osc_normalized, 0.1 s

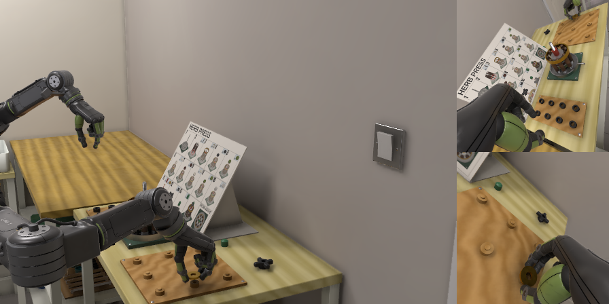R 461 -395 29, 0 0 -100, 100 -1 0, 24, tips 15 24 124, 24 64 125, 6 62 124, -10 40 63, -21 39 57. L 424 244 215, 0 0 -100, -64 77 0, 12, tips 15 -28 124, 15 -66 126, 7 -43 74, -10 -40 66, -21 -39 60. Base. Camera -75 -1425 614, 50 83 -24, 86 -52 0

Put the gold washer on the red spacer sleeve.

[0.009, 0.100, 0.059, 0.001, -0.001, 0.036, 0.81, 0.000, 0.000, 0.000, 0.000, 0.000, 0.000, 0.000, 0.000, 0.000, 0.000, 0.000, -0.006, 0.000, 0.000, 0.000, 0.000, 0.000, 0.000, 0.000, 0.000, 0.000, 0.77, 0.000, 0.000, 0.000, 0.000, 0.000, 0.000, 0.000, 0.000, 0.000, 0.000, 0.000, 0.000, 0.000, 0.000, 0.000, 0.000, 0.000, 0.000]
